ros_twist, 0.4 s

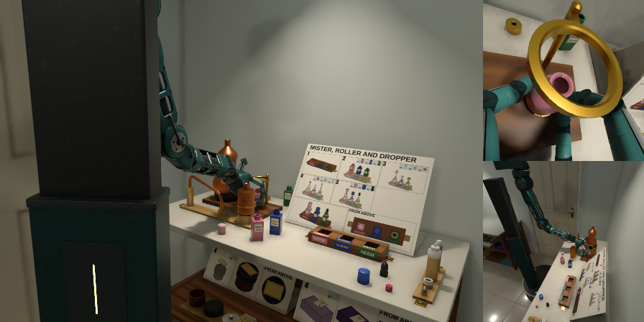R 505 -315 859, 36 -69 -63, -87 -49 3, 34, tips 0 -51 154, 10 6 149, -11 6 150. Base. Camera -758 -288 1251, 98 3 -20, 4 -100 2

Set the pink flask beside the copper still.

twist: {linear: {x: 0.004, y: -0.008, z: -0.004}, angular: {x: -0.02, y: 0.01, z: 0.01}}
gripper: {position: 0.019}
thumb: {thumb_x: 0.000, thumb_y: 0.000, thumb_z: 0.000}
index: {index_x: 0.000, index_y: 0.000, index_z: 0.000}
middle: {middle_x: 0.000, middle_y: 0.000, middle_z: 0.000}
cmd_vel: {linear: {x: 0.000, y: 0.000}, angular: {z: 0.000}}
